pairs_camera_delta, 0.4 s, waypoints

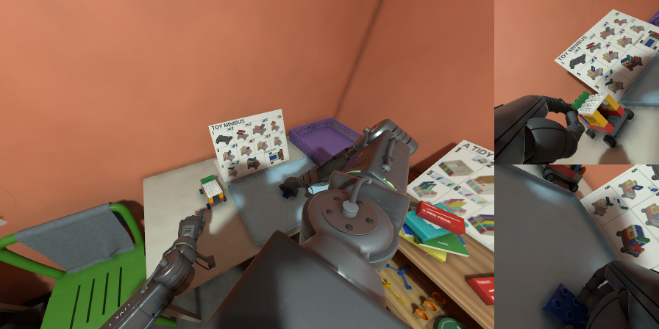R 201 144 821, -2 71 70, -84 -39 37, 16, tips 14 19 91, 14 58 91, 5 37 57, -8 34 51, -17 33 46. L -166 216 582, -3 32 95, 5 95 -32, 0, tips 28 -66 79, 24 -92 102, 4 -34 54, -8 -32 49, -18 -31 46. Base. Head -50 44. Camera 1427, 0 -72 -69

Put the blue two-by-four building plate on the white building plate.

R: position x=+0 y=-8 z=-8 rotation rx=+0.1 ry=+0.0 rz=+0.1 grip=-15 thumb thumb_x=+1 thumb_y=+18 thumb_z=-7 index index_x=+3 index_y=-16 index_z=-8 middle middle_x=+0 middle_y=+0 middle_z=-3 ring ring_x=+0 ring_y=+0 ring_z=-2 little little_x=+0 little_y=+0 little_z=-2 | L: position x=+0 y=+0 z=-1 thumb thumb_x=+0 thumb_y=+0 thumb_z=+1 index index_x=+0 index_y=+1 index_z=+0 middle middle_x=+0 middle_y=+0 middle_z=+0 ring ring_x=+0 ring_y=+0 ring_z=+0 little little_x=+0 little_y=+0 little_z=+0 | base forward=+0 left=+0 turn_left=+0.0
